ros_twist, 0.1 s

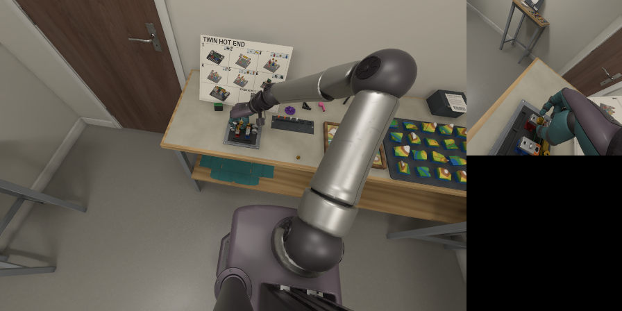R 523 214 85, 0 3 -100, 6 100 3, 10, tips 12 29 125, 19 64 126, 6 45 74, -9 40 66, -21 40 59. Base. Camera 7 163 791, 46 7 -88, 14 -99 0

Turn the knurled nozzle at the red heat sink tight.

twist: {linear: {x: 0.000, y: 0.000, z: 0.000}, angular: {x: 0.00, y: 0.00, z: 0.00}}
gripper: {position: 0.003}
thumb: {thumb_x: -0.018, thumb_y: 0.017, thumb_z: 0.001}
index: {index_x: 0.019, index_y: -0.016, index_z: 0.001}
middle: {middle_x: 0.000, middle_y: 0.000, middle_z: 0.000}
ring: {ring_x: 0.000, ring_y: 0.000, ring_z: 0.000}
little: {little_x: 0.000, little_y: 0.000, little_z: 0.000}
cmd_vel: {linear: {x: 0.000, y: 0.000}, angular: {z: 0.00}}
